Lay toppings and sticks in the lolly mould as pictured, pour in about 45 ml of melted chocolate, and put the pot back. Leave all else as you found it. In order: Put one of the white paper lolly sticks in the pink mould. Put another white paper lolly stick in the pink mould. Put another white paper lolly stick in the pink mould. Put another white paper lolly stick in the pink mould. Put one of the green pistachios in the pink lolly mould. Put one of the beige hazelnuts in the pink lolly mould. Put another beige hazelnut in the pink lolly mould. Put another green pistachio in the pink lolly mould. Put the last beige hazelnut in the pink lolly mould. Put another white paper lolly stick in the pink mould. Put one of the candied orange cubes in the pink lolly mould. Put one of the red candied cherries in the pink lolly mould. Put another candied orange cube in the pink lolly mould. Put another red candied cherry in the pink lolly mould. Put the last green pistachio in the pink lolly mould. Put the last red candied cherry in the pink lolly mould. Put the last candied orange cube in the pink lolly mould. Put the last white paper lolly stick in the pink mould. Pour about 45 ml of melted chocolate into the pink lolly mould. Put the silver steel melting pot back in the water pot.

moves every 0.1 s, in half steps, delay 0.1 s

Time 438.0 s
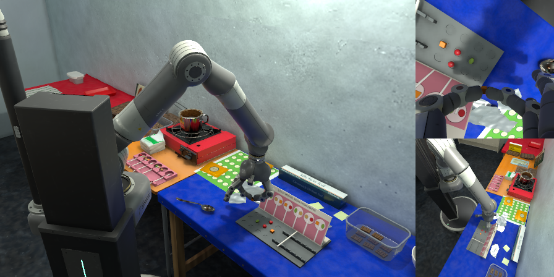C527 R542706531497600501407497537005t500484658i530594676m500512660r470595676e490564494

R420496571501506502500
R422500570501506502500
R422500570501506502500
R420500571501504502500
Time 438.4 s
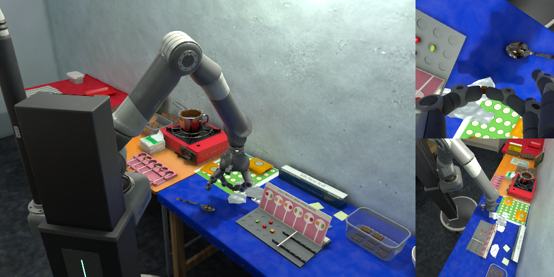C527 R525706547497600502409496542005t500484658i530594676m500512660r470595676e483559503

R420500571501504502500
R420500571501506502500
R422500570501506502500
R421500568501504502500
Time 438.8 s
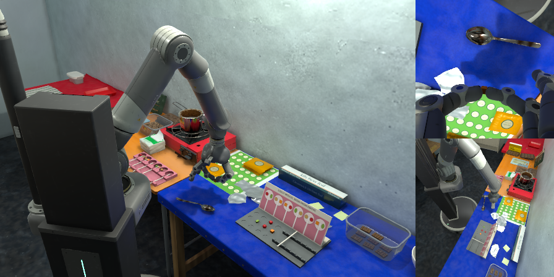C527 R507706563496600502411495545005t500484658i530594676m500512660r470595676e477557512

R422498570501504502500
R422498570501504502500
R422500570501506502500
R420500571500506500500
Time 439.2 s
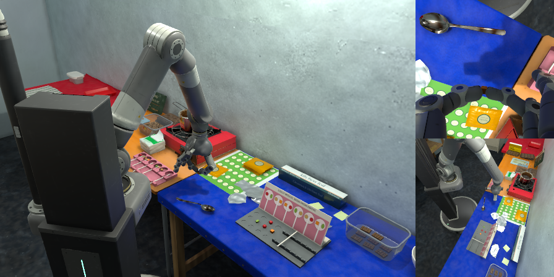C527 R489705578495600502413495549005t500484658i530594676m500512660r470595676e470557521

R420500571502504499500
R420500569503504501500
R421500568501506502500
R422500570501506502500
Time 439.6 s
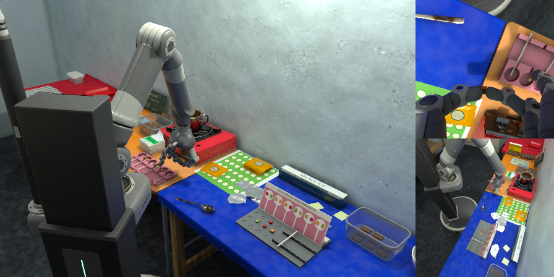C527 R471706594495600503415494552005t500484658i530594676m500512660r470595676e463558532

R422502570501506502500
R422506570501506502500
R421512568501506502500
R424518569
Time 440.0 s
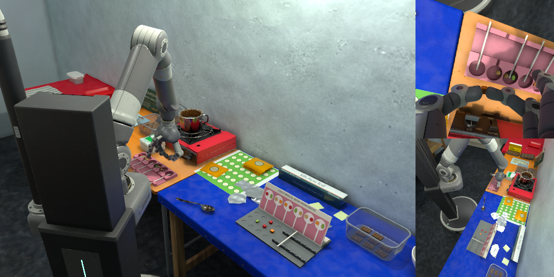C527 R454707609495600503418494557005t500484658i530594676m500512660r470595676e456561542

R424524569503502501500
R428530563503502501500
R435532555502502499500
R453528542502502499500
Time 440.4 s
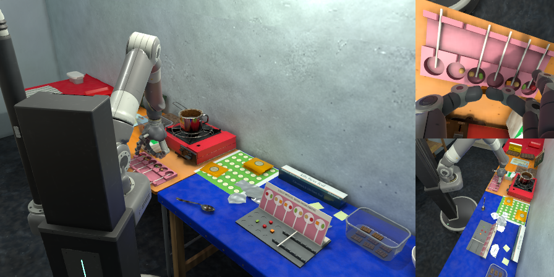C527 R438713624494600503419493559005t500484658i530594676m500512660r470595676e448569554

R469518528
R484508514
hold
hold
